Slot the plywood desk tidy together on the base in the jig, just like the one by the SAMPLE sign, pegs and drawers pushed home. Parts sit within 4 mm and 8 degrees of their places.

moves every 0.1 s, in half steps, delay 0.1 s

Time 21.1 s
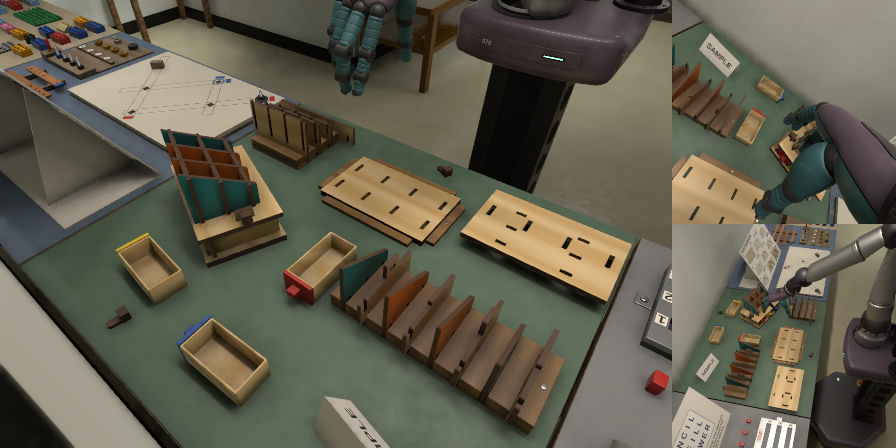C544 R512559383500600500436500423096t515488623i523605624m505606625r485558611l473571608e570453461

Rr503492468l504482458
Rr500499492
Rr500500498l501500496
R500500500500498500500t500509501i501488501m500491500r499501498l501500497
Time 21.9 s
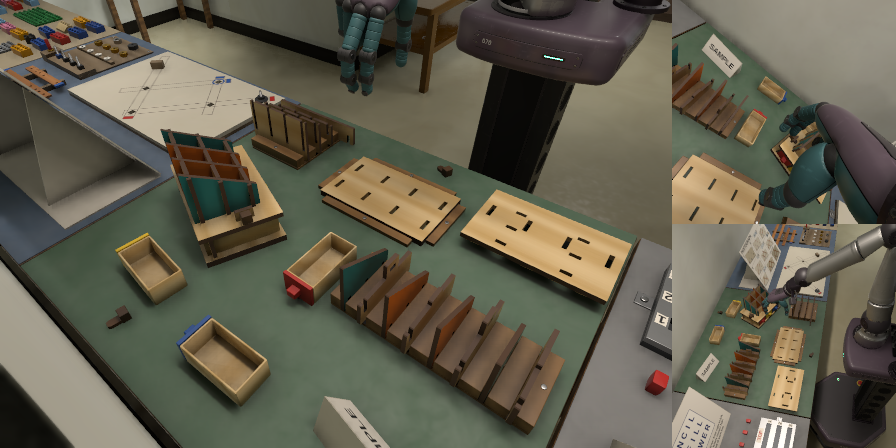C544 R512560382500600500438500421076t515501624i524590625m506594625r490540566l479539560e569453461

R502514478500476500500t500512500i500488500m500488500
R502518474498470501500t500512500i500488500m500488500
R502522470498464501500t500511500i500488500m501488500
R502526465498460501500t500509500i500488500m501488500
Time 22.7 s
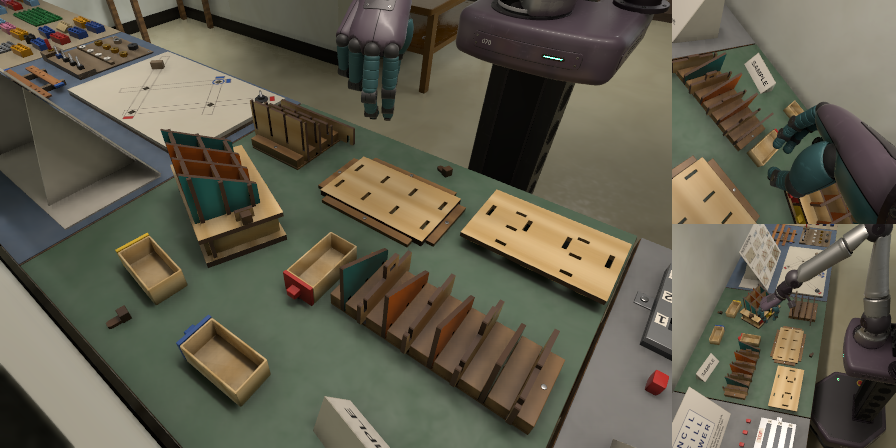C544 R512567373500600500471500404020t515527625i524562626m506563626r490540566l479539560e546461465

R505530461497454499500t500504500m500498500
R505530461498454501500t500504499i499497499m500496499r500500499
R505532459498454501500t500502500i500500499m500499500r500499500
R505532459500454500500t500501500i500501500
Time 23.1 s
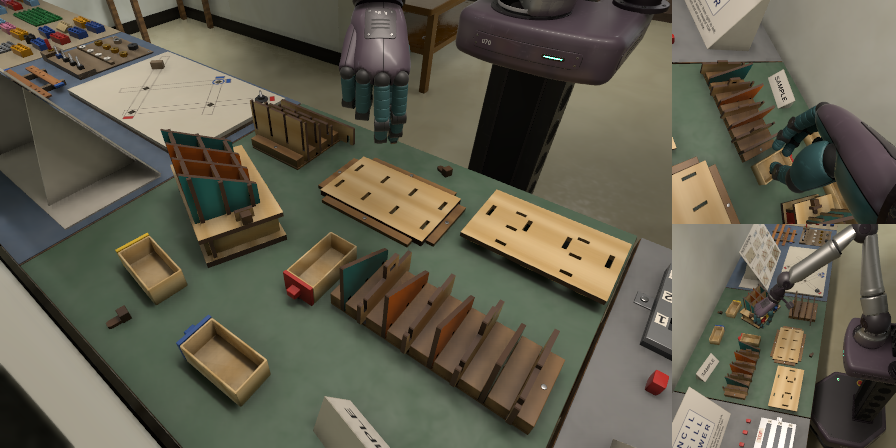C544 R513572366500600500497500400011t515533624i523559625m507559625r490540566l479539560e531472466

R505532459500454500500
R505532461500454500500
R505534461500454500500r500501500
R504534460499454498500i500499500
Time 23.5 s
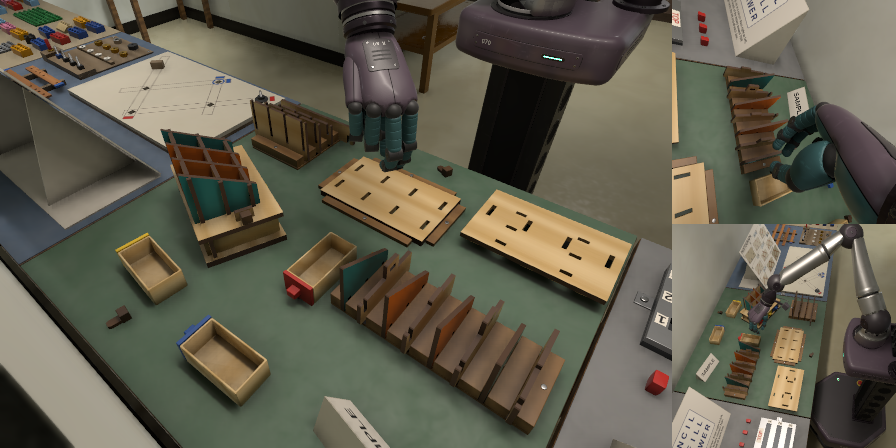C544 R513577359500600500522500402012t515533624i524561625m506560626r490540566l479539560e518484464

R505536459499454498500
R504536460500454500500
R505538459498454501500
R505538461498454501500
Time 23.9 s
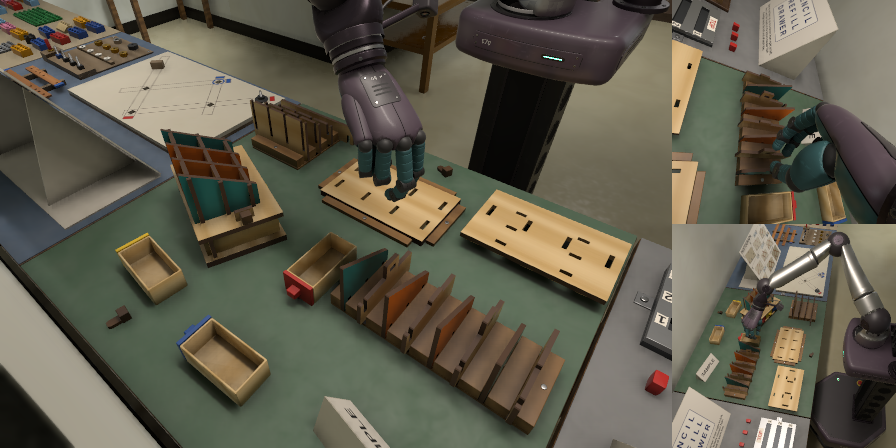C544 R514583353500600500546500411012t515533624i524560625m506560626r490540566l479539560e509497458

R505540461500456500500e470582443
R504542464500458500500
R505542466500462500500
R506538472500468500500
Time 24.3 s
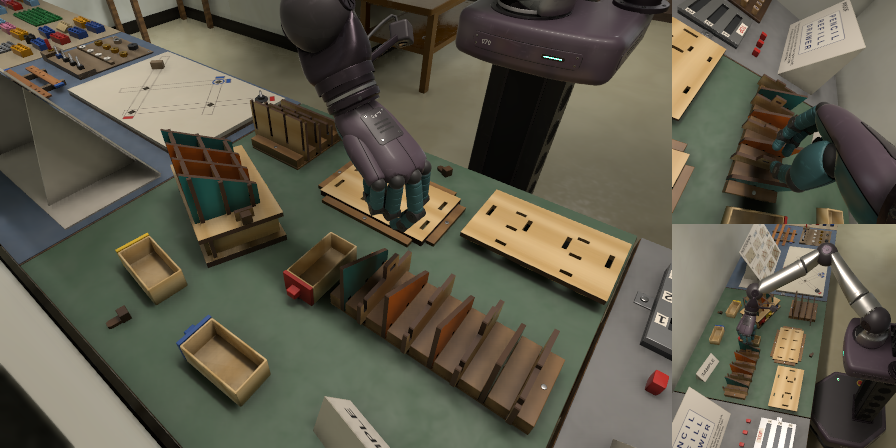C544 R514590346500600500566500425012t515533624i524560625m506560626r490540566l479539560e504510450

R504536478500474500500
R502532483500480500500
R502526490
R502518495500492500500
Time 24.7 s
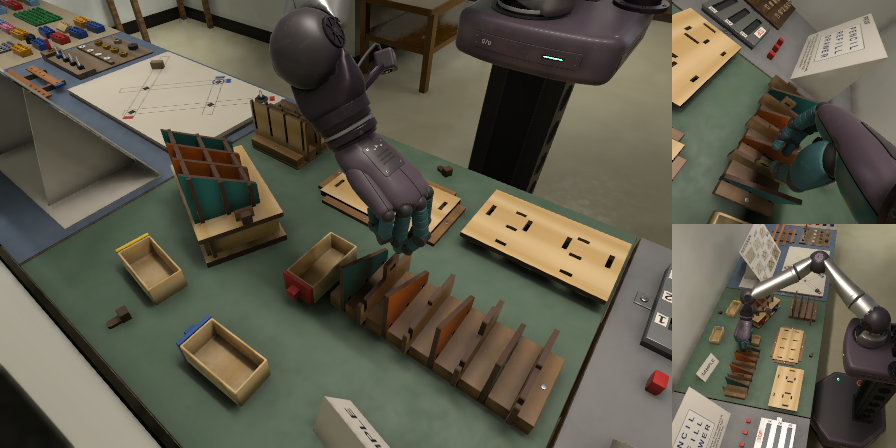C544 R515595342501600500576500435012t515533624i524560625m506560626r490540566l479539560e502518442

hold
hold
hold
hold
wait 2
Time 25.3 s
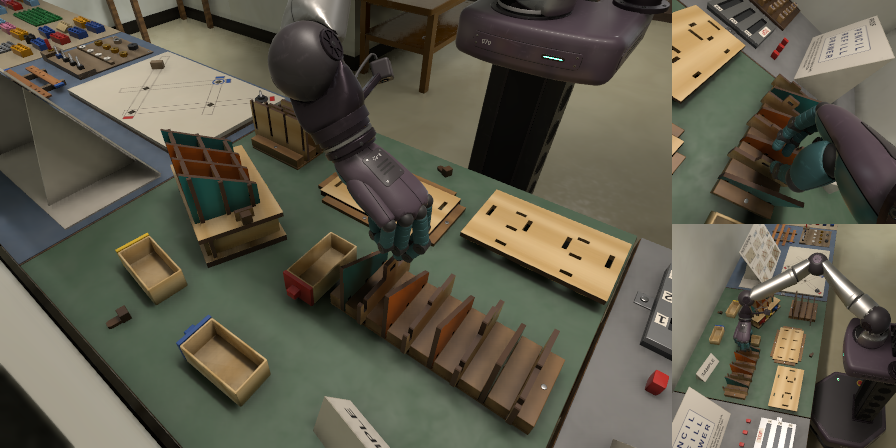C544 R515597342501600500578500437012t515533624i524560625m506560626r490540566l479539560e502520440

hold
R504498503
hold
hold
R501498502
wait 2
R498514501
R497530499498502501500
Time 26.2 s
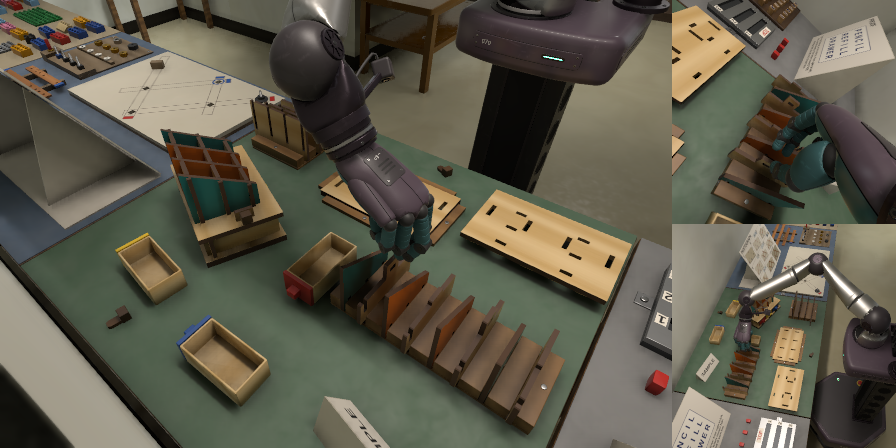C544 R515597342501600500578500437012t515533624i524560625m506560626r490540566l479539560e502520440

R497544499
R499544498
R500532500
hold
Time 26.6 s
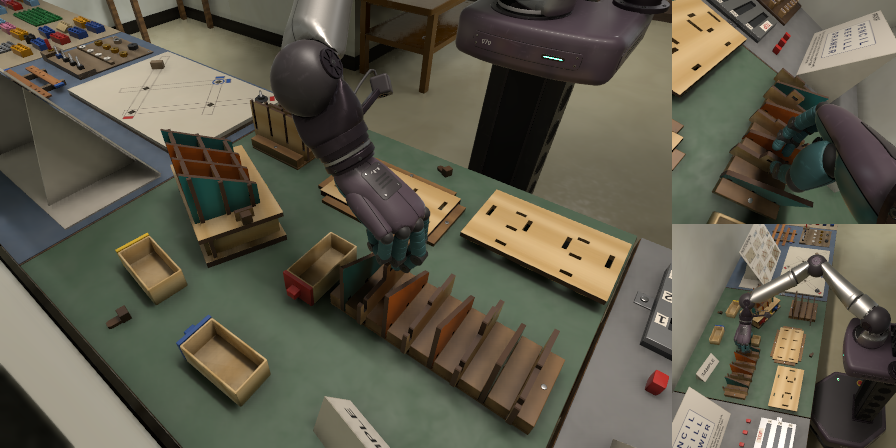C544 R514603342500600500577499437012t515533624i524560625m506560626r490540566l479539560e502523440

hold
Rt500505500i500495500m500494500
hold
Rt500505500i500495500m500494500
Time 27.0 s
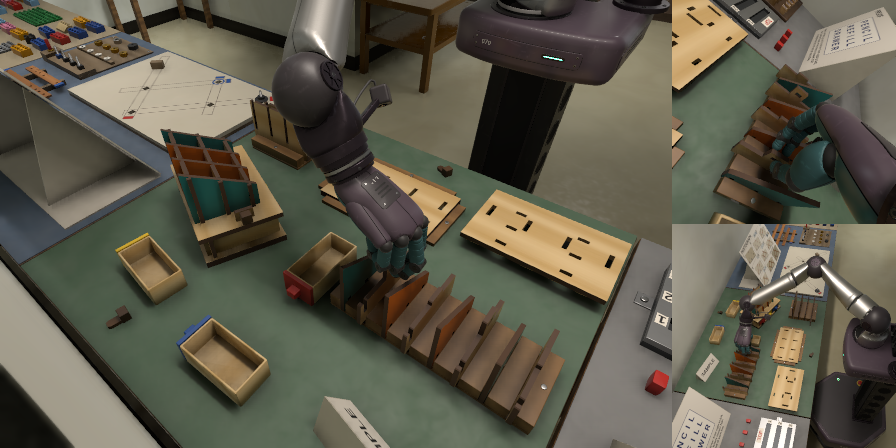C544 R514605342500600500577499436010t515534624i524559626m506559626r490540566l479539560e502524439

Ri500494500
Rt500504499i500498500m500497499
Rt501512496i499496498m499494497r500500498l500500498
Rt502519492i498493496m499491495r500500497
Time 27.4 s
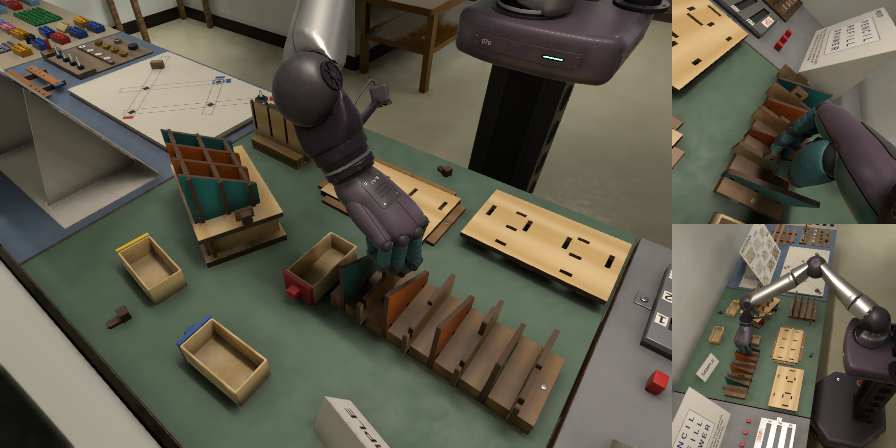C544 R514605342500600499577499437003t515536625i524554626m507555626r490540566l479539560e502524439

Rt502521491i497491495m499490494r500500497l501500497
Ri497490496m499489495r500500497
Rr500500497l501501497
Rt502520493r500500497
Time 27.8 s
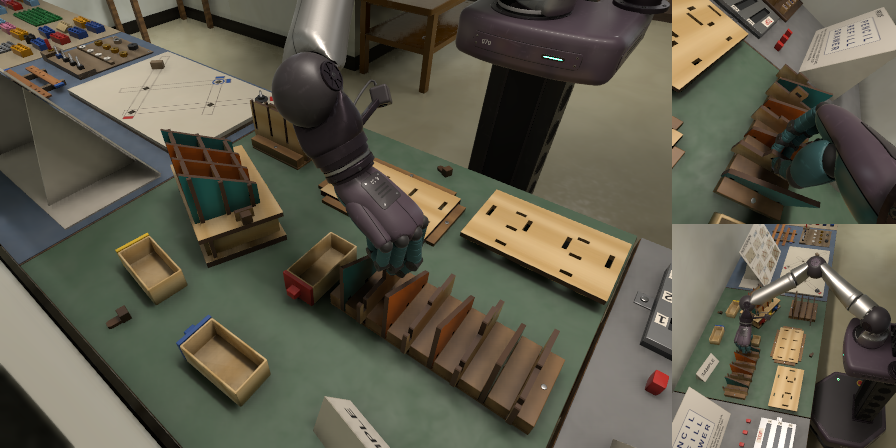C544 R514605342500600500577499437001t515538624i523554625m506554625r490540563l479539557e502524439

Rm499489494r500500497l500500498
Rr500500497l500500498
hold
Rr500501498l500501498
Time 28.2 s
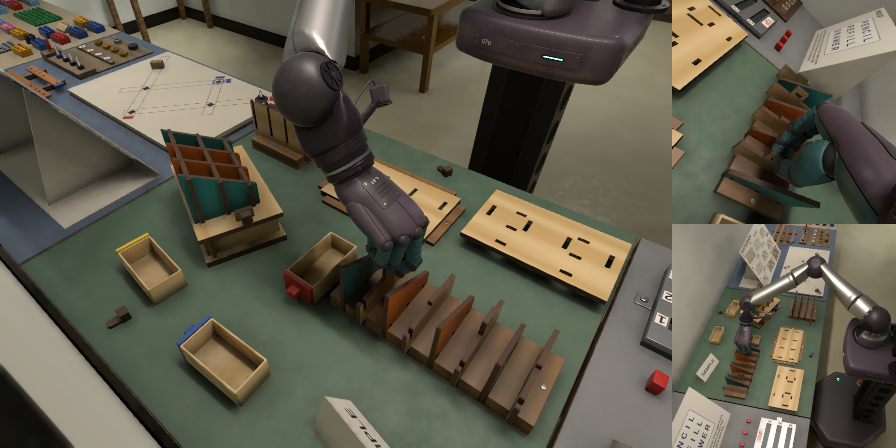C544 R514605342500600499577499437001t515538624i523554625m506554626r490540559l479540554e502524439

R501496502
R501482502
R502466504t502520492r500501499l500501499
R507448514499500498500
R517440532496500497500
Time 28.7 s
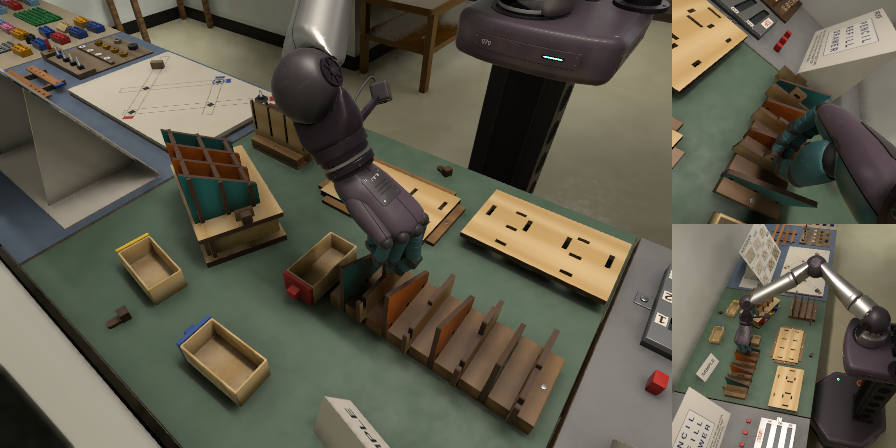C544 R514603342500600500577500437001t515538625i523554625m505554626r490541557l478541552e502523440

R530438566494500492500m500490495r499501499e494472582
R543446599489500488500e492480617
R555458625486500482500
R562474639484500479500
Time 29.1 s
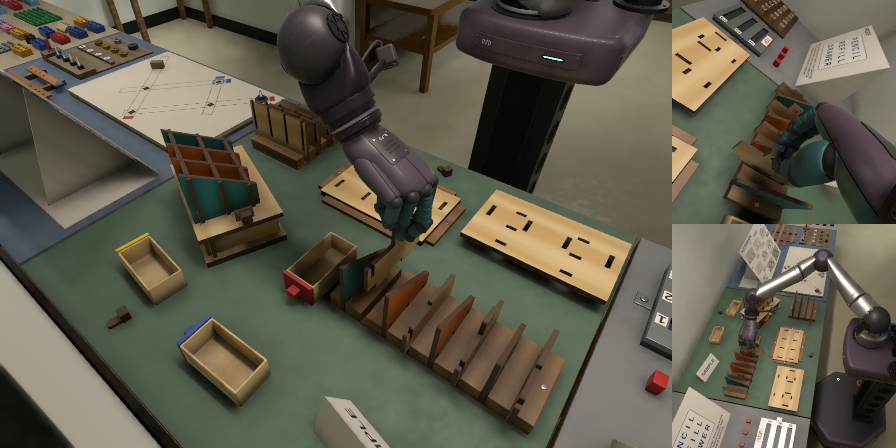C544 R518594350503600496577495437001t515538624i523554625m506554626r490542556l478542551e501518450

R567492643484500479500
R568508643484500479500
R561530628485500481500
R552548608487498484500
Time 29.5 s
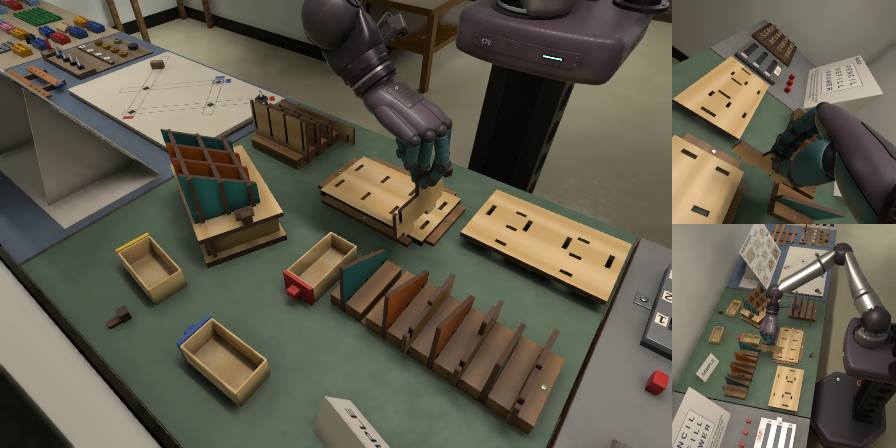C544 R528592371514598488576482437001t515538624i523554625m506554626r490542556l478542551e503519476

R536554573492498489500
R522552542
R512534519498500496500
R506520508
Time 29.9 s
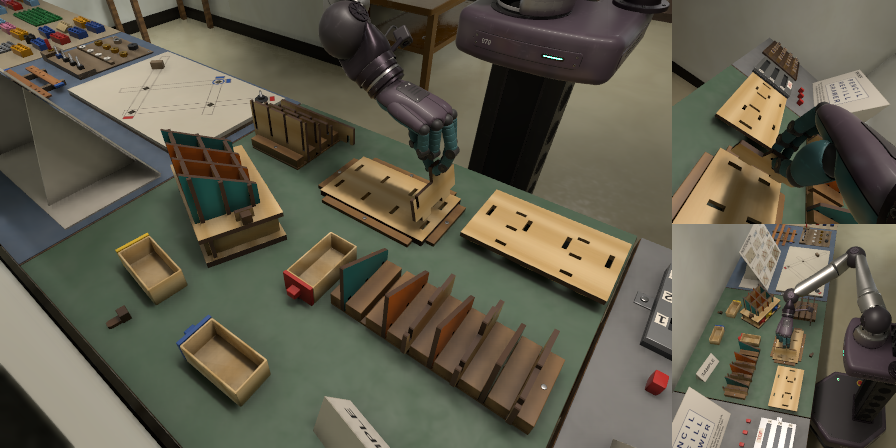C544 R535599385521596482575473439001t515538624i523554625m506554626r490542556l478542551e506527491

hold
hold
hold
hold
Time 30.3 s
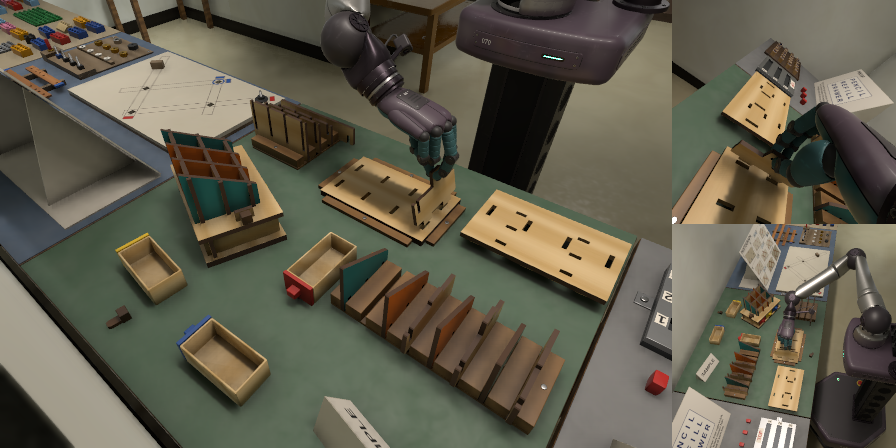C544 R535602386522596482574472439001t515538624i523554625m506554626r490542556l478542551e506529492

R503504501501496502500
R503510501499494503500
R502512499
R502512499
R501508497
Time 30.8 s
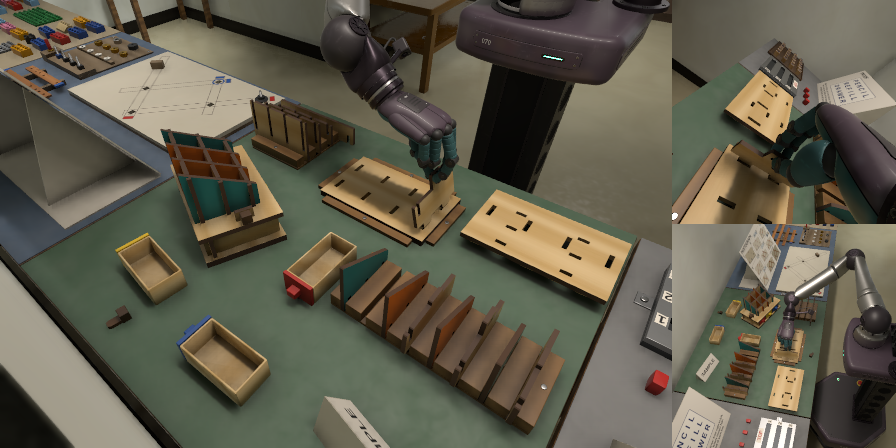C544 R535603386521596482576472441001t515538624i523554625m506554626r490542556l478542551e505530491

R498504496501500502500
hold
R496500497
R498500501
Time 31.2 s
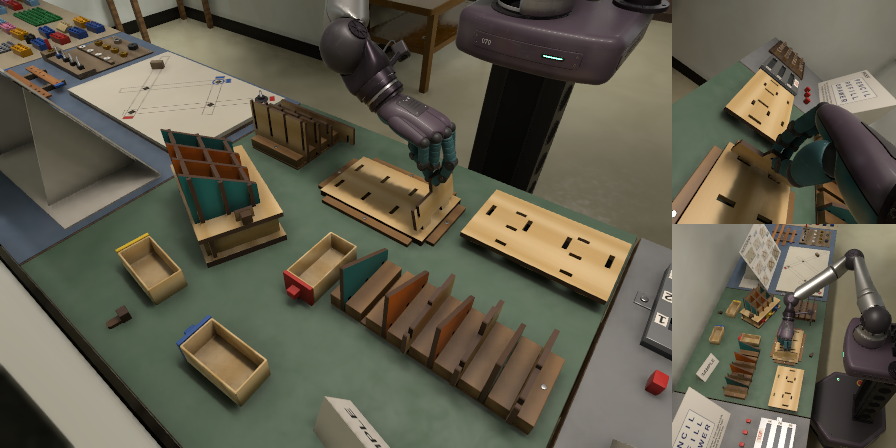C544 R535604385521596483576473441001t515538624i523554625m506554626r490542556l478542551e505530490

R498500505
R495502512
R493502513
R499500507506500506500e501490497
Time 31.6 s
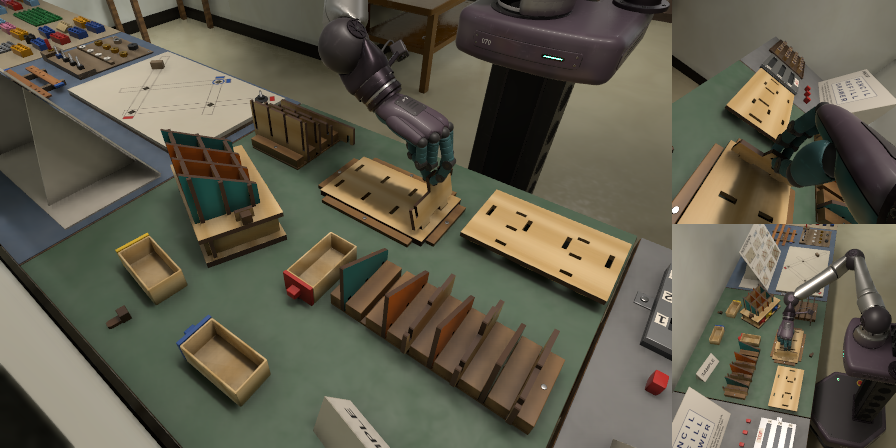C544 R534604386520596483576473441001t515538624i523554625m506554626r490542556l478542551e505530490

R508498498511500512500e496468475
R521498484518500522500e492432446
R531498477520500526500e493410422
R528500481517500523500e496426432
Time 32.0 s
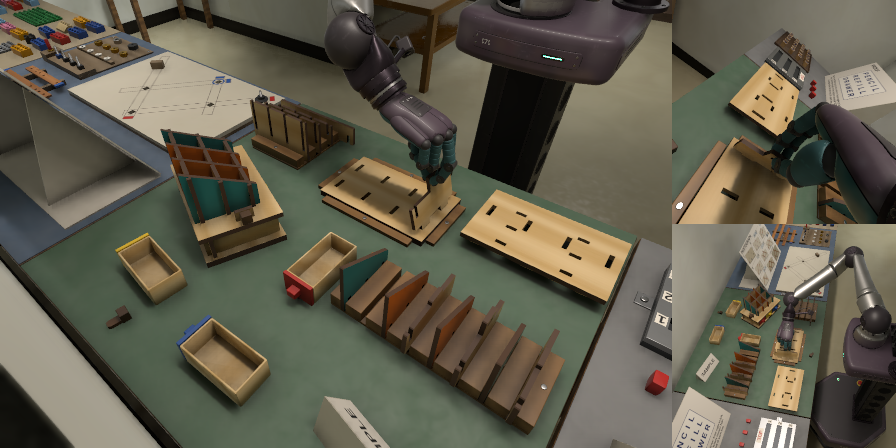C544 R535604386514598489578482440001t515538624i523554625m506554626r490542556l478542551e505526488

Re499454460
hold
R503498501501500502500
hold
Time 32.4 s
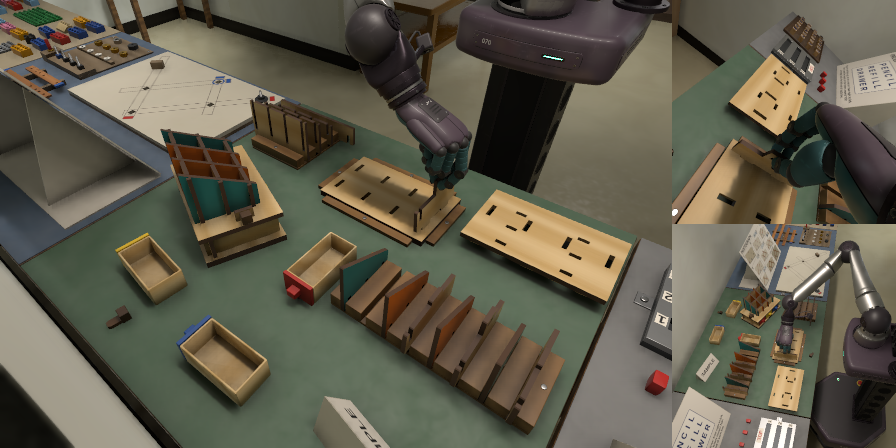C544 R538605384506600494579492439001t515538624i523554625m506554626r490542556l478542551e504516480

hold
R504500498504500503500
R507504496506500506500
R508506494507498510500
R509506495508498511500t500515494i499493497m499492496
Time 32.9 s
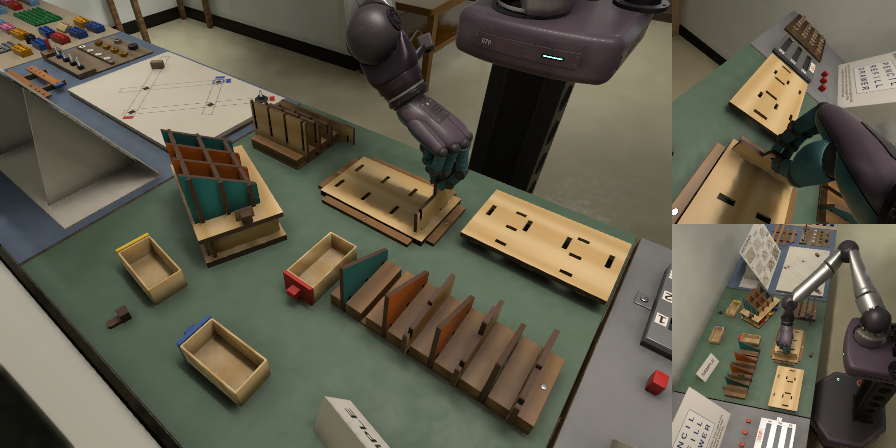C544 R538605384505600496579494439001t515538624i523554625m506554626r490542556l478542551e504515478

R507504496t500505498i500498499m500497499
R504502500505500504500t500499500i500501500m500501500
Rt500497500i500503500m500503500
Rt500496500i500505500m500505500
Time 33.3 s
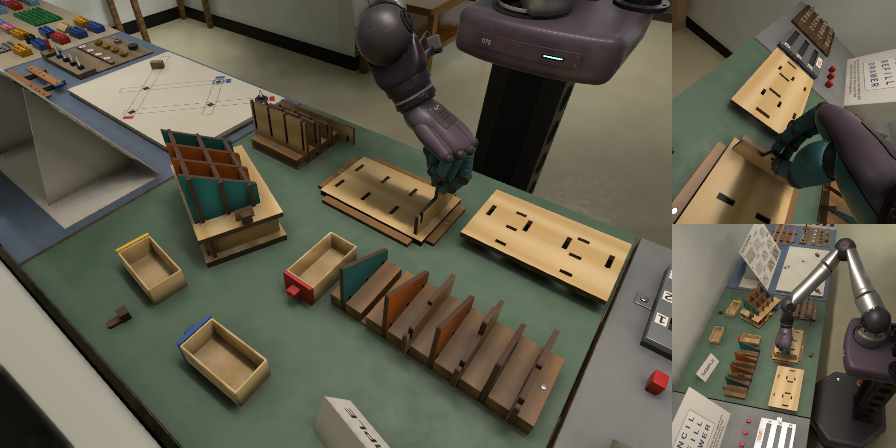C544 R539606383500600500580500439003t515537625i523555625m506554626r490542556l478542551e504511473

Rt500496500i500505500m500507500r500499502l501498502
Rt500498500i500503500m500504500r500498506l501497503
Rr500500505l500498505
Rr500500503
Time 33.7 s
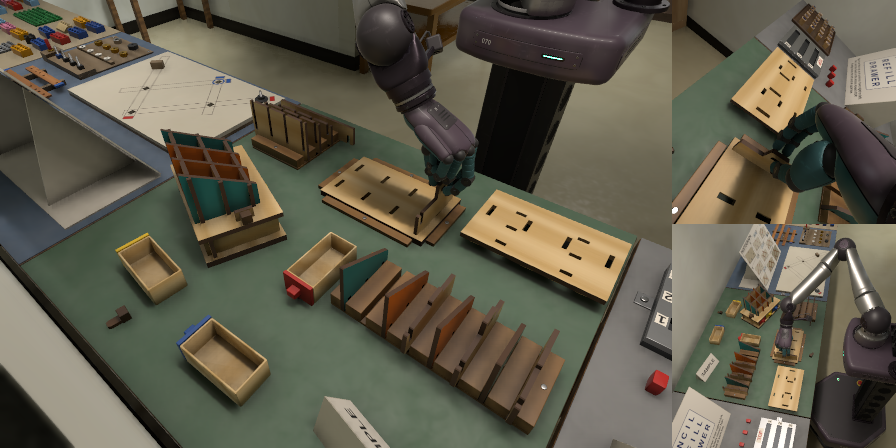C544 R538606383500600500579500439013t515533625i523560625m506561626r490541559l479540553e504511473

Rr500500502l501500503
Rr500500502l501500502
Rr500500502
Rr500500502l500500502
Rr500500502
hold
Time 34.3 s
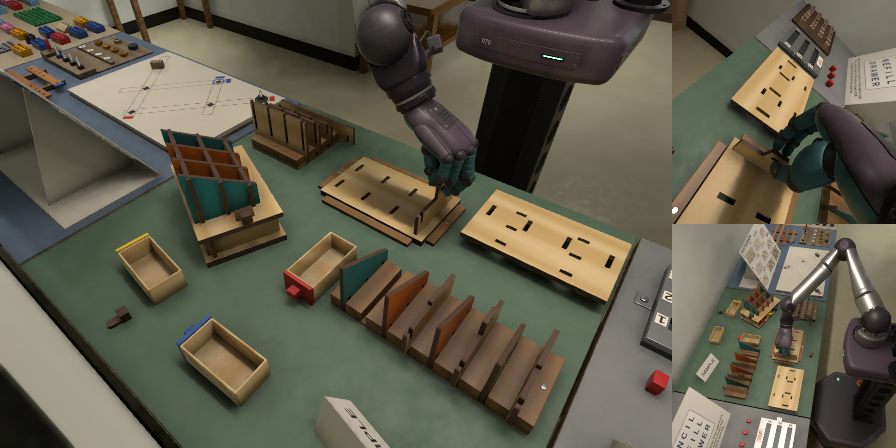C544 R538606383500600500579500439013t515533624i523560625m506561626r490541565l479539559e504511473

R503496501r500499501
R503484501
R503468494
R509456470
R514454441
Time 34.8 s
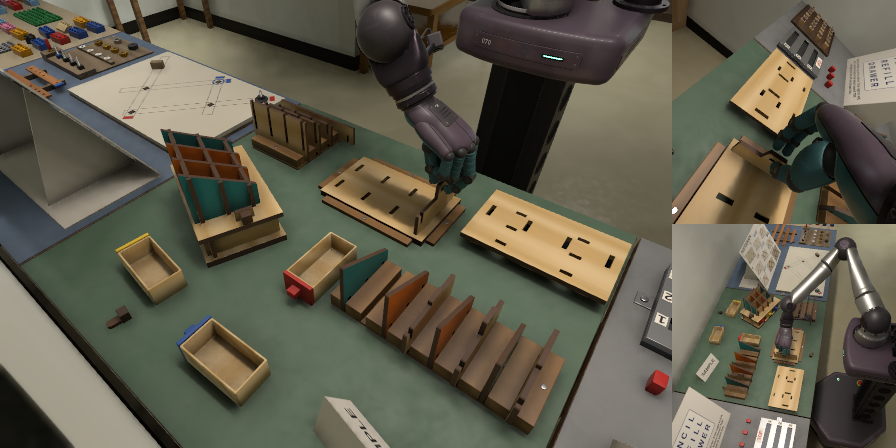C544 R539604383500600500579500439013t515533624i523560625m506561626r490540566l479539559e505510473

R522458400500502500500
R528464370
R535474348
R537480338
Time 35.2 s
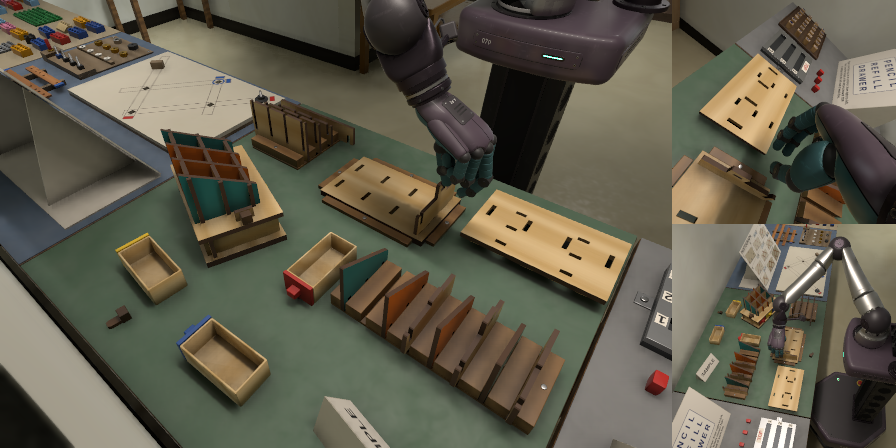C544 R541597370500600500579500439013t515533624i523560625m506561626r490540566l479539559e505507462

R539488335498502501500
R538494333
R539502335498504501500e532542350
R538510335e541550354
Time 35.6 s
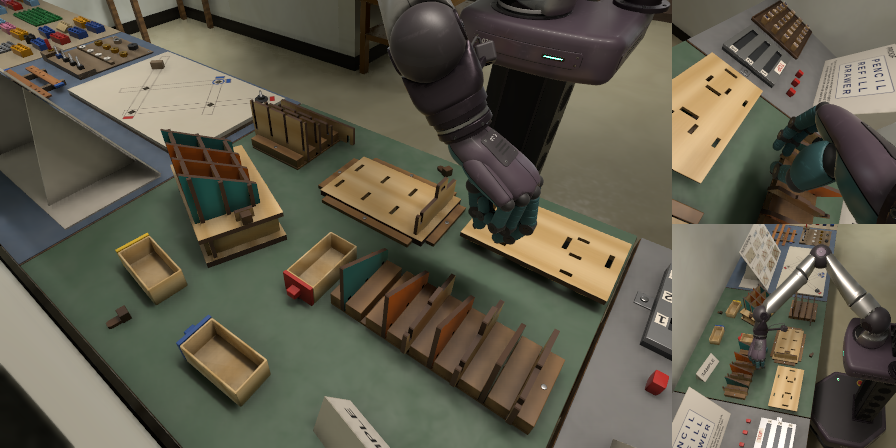C544 R547595344500600501579500438013t515533624i523560625m506561626r490540566l479539559e506509437

R534518346
R529526362
R523532398
R516534433
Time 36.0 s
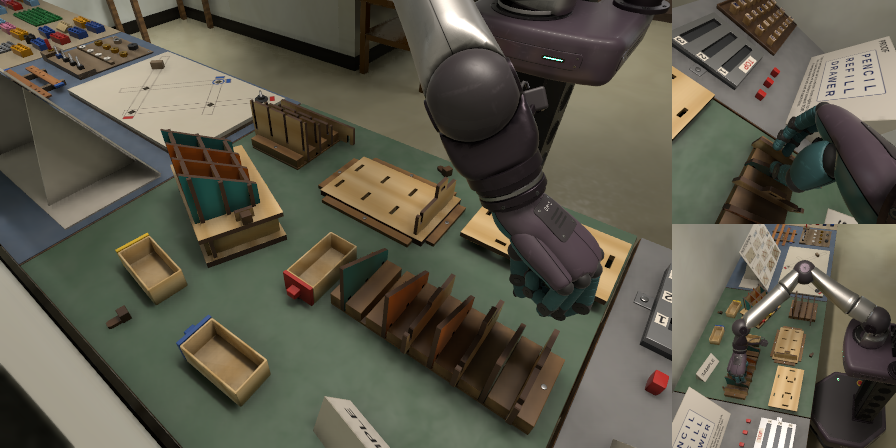C544 R552597318500600501578500437013t515533624i523560625m506561626r490540566l479539559e513517415

R506526465
R501514486
hold
hold
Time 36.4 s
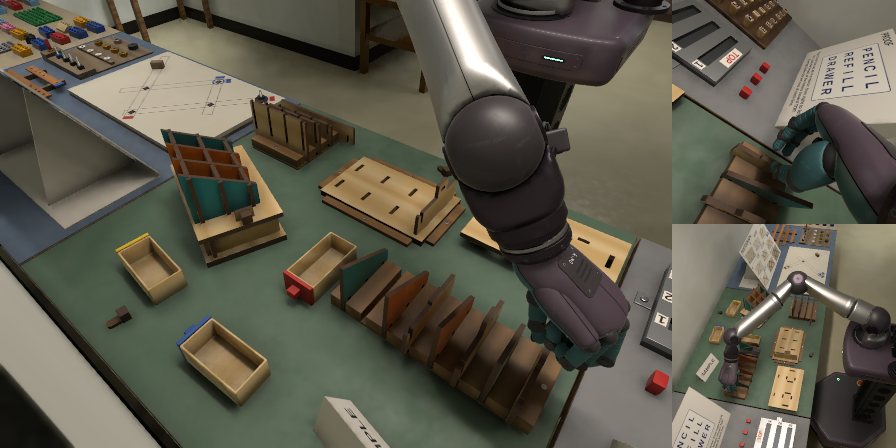C544 R554602309500600500578500437013t515533624i523560625m506561626r490540566l479539559e517522407

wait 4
R497496504
hold
hold
hold
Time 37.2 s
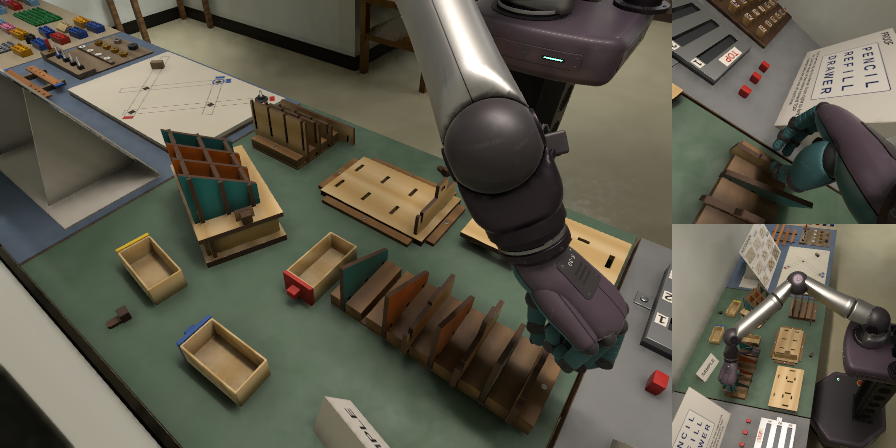C544 R554602309500600500578500437013t515533624i523560625m506561626r490540566l479539559e517522407

hold
R502514504499502498500
R502530504
R502542504
R499542503
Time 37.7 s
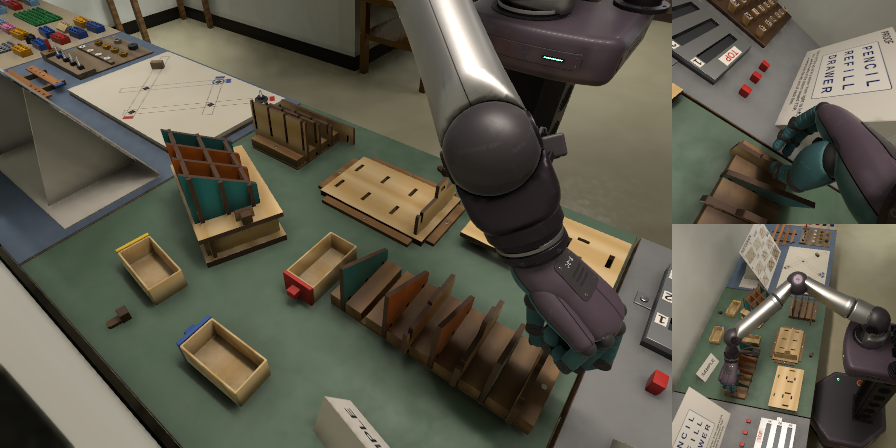C544 R554604309500600500577500437013t515533624i523560625m506561626r490540566l479539559e517523407

R501530502
hold
hold
Rt500506500i501496500m500494499
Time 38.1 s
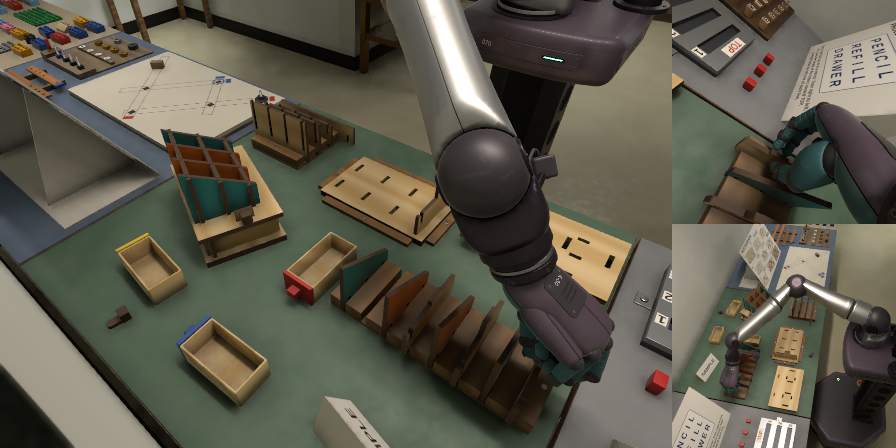C544 R554609309501600500577499436013t515533624i523560625m506561626r490540566l479539559e517526406

R500500504
Ri500495500m500494500
Rt500503500i500495500m500495500
Rt500500499i500495500m500501500
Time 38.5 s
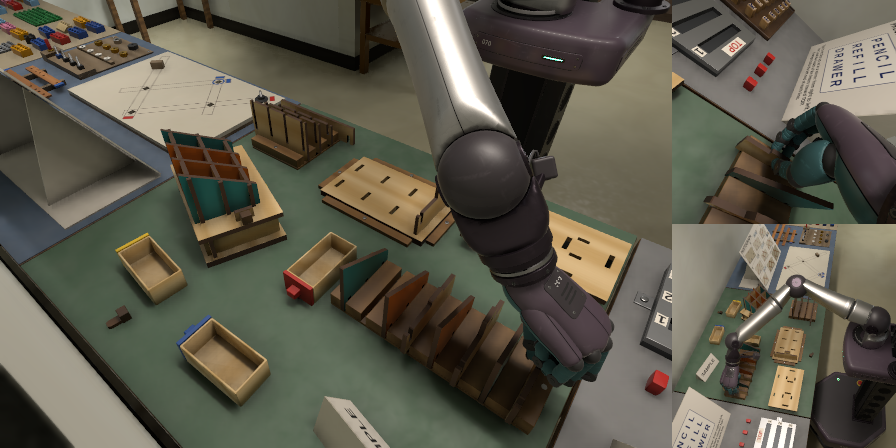C544 R554610309500600500577499436004t515537625i524557625m506556625r490540566l479539559e517526406

Rt501505498i499499499m500498498
Rt501512496i499498498m500496497r500500498l500501499
Rt502517494i498496497m499493497r500500497l501500497
Ri499494498l501501497
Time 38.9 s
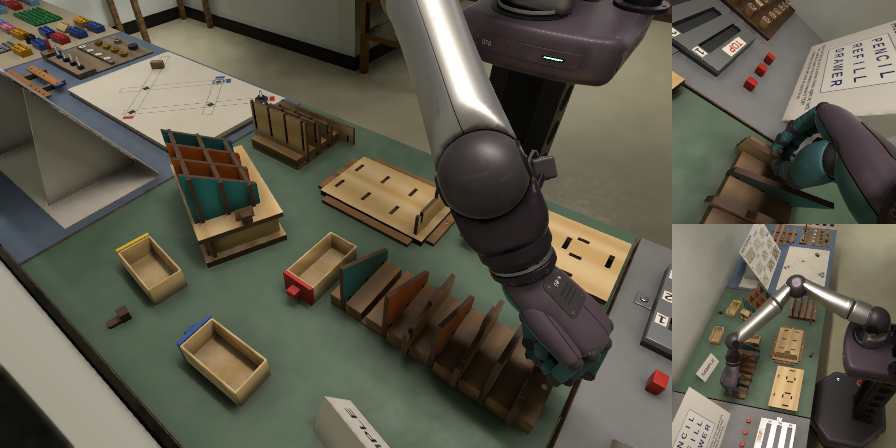C544 R554610310501600500577499436002t515538624i524555625m507555625r490540565l478539559e517526406

Rt502514495i498493498m499493497r500500497
Rr500500497l501501498
Rl500500498
Ri499493497r500500497l500500498
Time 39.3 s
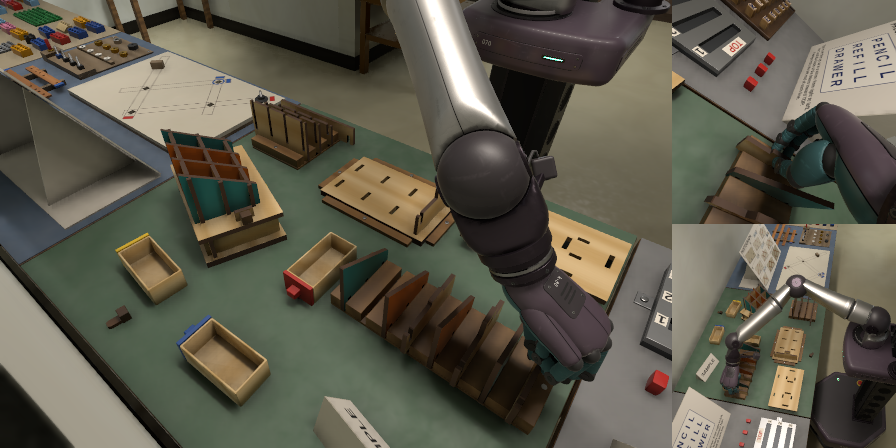C544 R554610310501600500577499437001t515539624i523555625m506555625r490540562l479540556e517526406

hold
Rr500501497l500501498
R501494502
R501478502
R501460502r500501499l500501498
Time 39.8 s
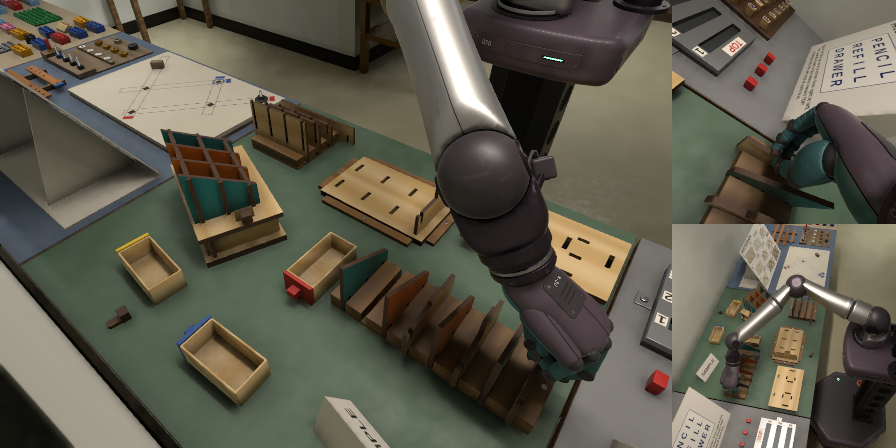C544 R554610310501600500577499436001t515539624i524555625m506555625r490541558l478541552e517526406

R499438503
R499422503
R499414503t501513496r500501499
R500414504e502460512
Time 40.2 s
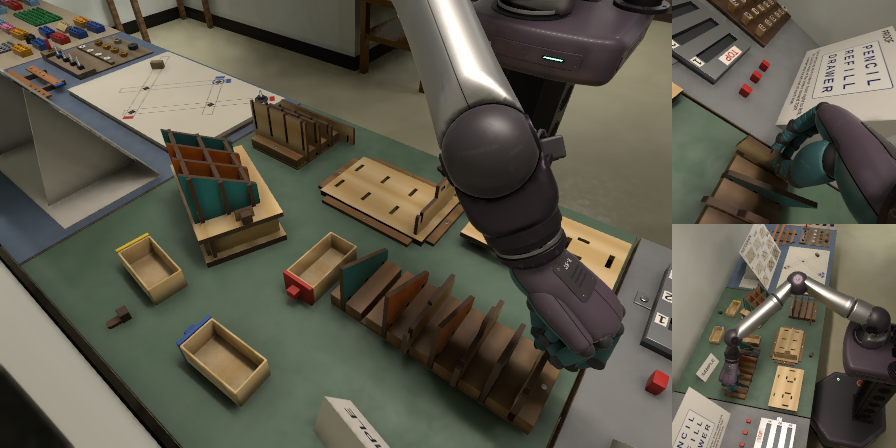C544 R554602309501600500577499436001t515539624i524555625m506555625r490542557l478542551e517522407

R497420515
R490430532499500498500
R476438569497500495500
R463450605494500492500
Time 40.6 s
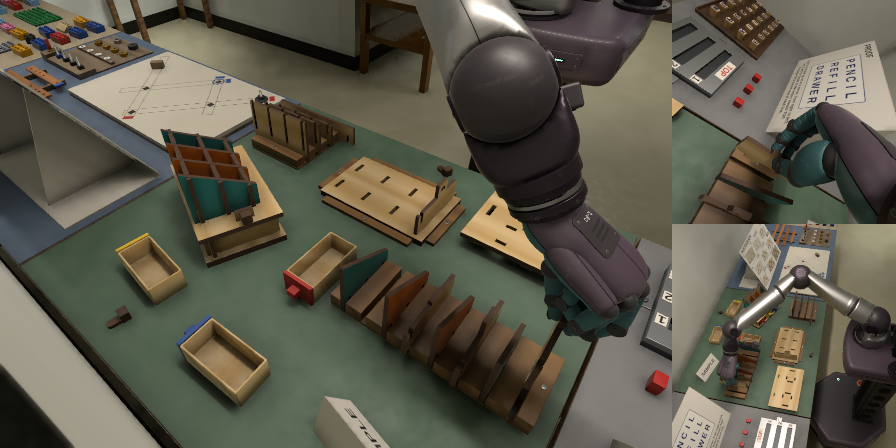C544 R554589311501600499577499436001t514539624i524555625m506555625r490542556l478542551e517515411

R451460639492500489500
R445470658491500487500
R443480666491500487500e447502677
R443488670491500487500e457516685
